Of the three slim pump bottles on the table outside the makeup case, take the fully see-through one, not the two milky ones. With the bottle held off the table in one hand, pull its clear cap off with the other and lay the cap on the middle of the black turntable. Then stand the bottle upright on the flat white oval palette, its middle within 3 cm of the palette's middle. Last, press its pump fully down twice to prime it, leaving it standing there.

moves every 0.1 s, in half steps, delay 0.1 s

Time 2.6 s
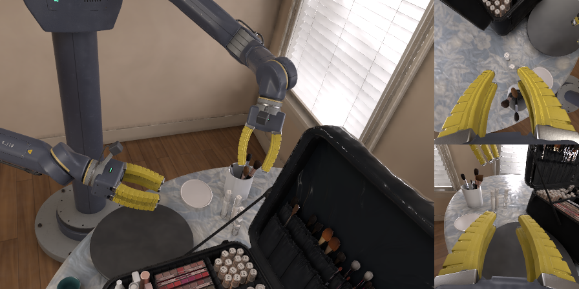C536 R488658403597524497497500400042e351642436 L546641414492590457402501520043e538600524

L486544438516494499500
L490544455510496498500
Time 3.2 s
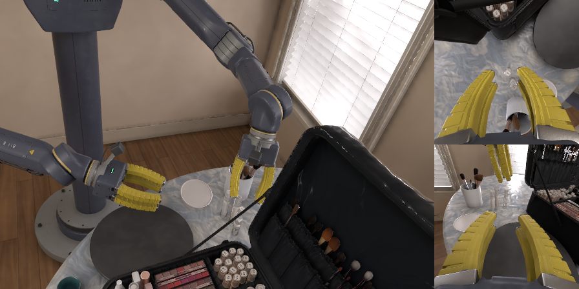C536 R489658403597524497497500400042e351641436 L544652403494593465402500518043e529599508

hold
hold
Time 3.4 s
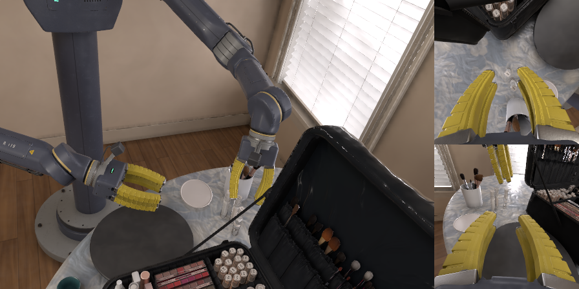C536 R489658403597524497497500400042e351641436 L544652403494593465402500518043e529599508

hold
L500504500
L499508497
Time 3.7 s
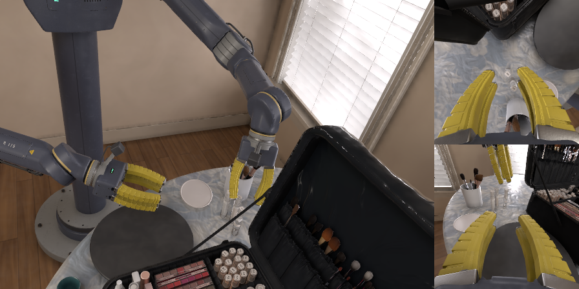C536 R489658403597524497497500400042e351641436 L544652403494593464402500517043e529599508

L497520492
L495532487
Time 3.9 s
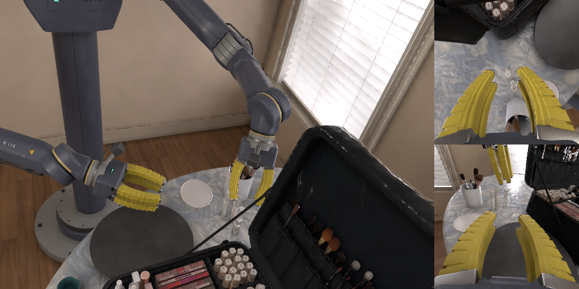C536 R489658403597524497497500400042e351641436 L544653403494593464402500517043e528600507

L494542484
L494544484
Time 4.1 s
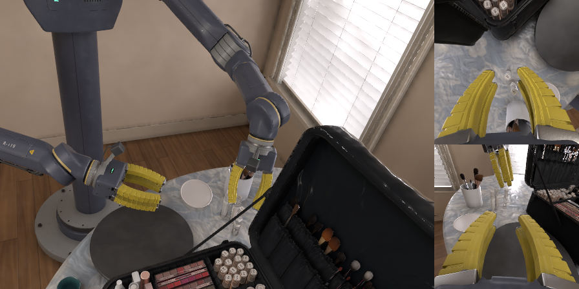C536 R489658403597524497497500400042e351641436 L543657401494593465402500518043e525601505

L495536487
L498524490500500500488
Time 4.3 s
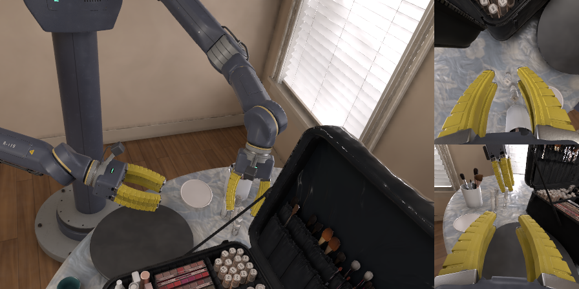C536 R489658403597524497497500400042e351641436 L543661400493593465402500518043e524602504

L501512494
L500506496
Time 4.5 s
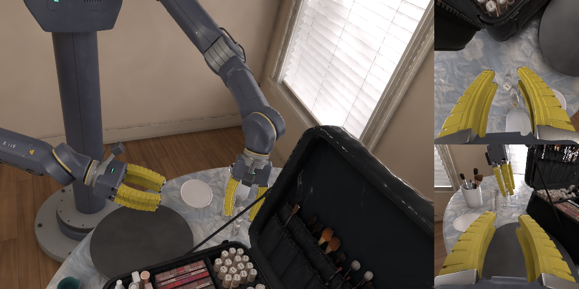C536 R489658403597524497497500400042e351641436 L542664398493593465402499518043e521602501

hold
L500500500
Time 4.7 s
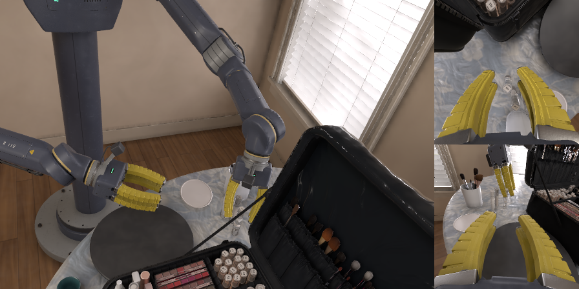C536 R489658403597524497497500400042e351641436 L542665398493593465402500518035e521602501

L500500500500500500468
hold
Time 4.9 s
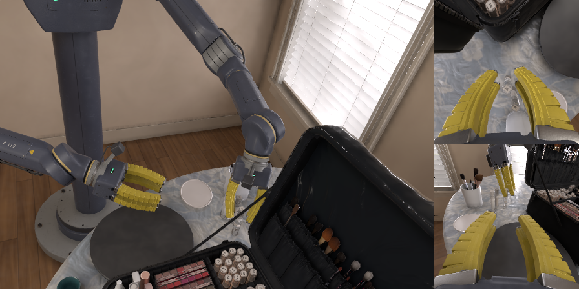C536 R489658403597524497497500400042e351641436 L542665398493593465402500518030e521602501

L500500500
hold
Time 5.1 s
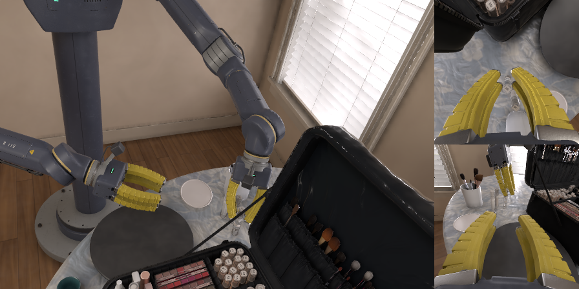C536 R489658403597524497497500400042e351641436 L542665398493593465402500517015e521602501

hold
hold
